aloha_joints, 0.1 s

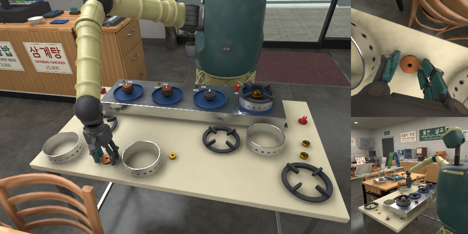R joints 117 37 32 78 -56 -59 20, 870 -401 21, -1 0 -100, 1 -100 0, 56. Torso joints 525. Base. Camera 1365 29 665, -75 -22 -62, -23 97 -6
[2.049, 0.642, 0.563, 1.365, -0.973, -1.036, 0.347, 0.50, 0.525, 0.000, 0.000, 0.000]

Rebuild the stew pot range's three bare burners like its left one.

[2.050, 0.641, 0.563, 1.365, -0.972, -1.037, 0.347, 0.14, 0.525, 0.000, 0.000, 0.000]
